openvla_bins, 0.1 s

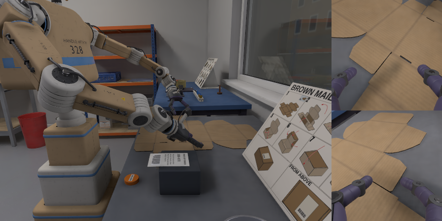R 112 113 787, 63 37 69, 53 44 -72, 44, tips 0 -31 146, 0 30 147. L 94 13 1140, 33 81 -48, -81 -2 -59, 99, tips 0 58 146, 0 -57 147. Base. Camera 364, -3 -96 -26

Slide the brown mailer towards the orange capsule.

127 133 131 128 128 128 90 128 128 128 128 128 128 126 134 128 128 128 128 201 128 128 128 128 128 128 128 128 128
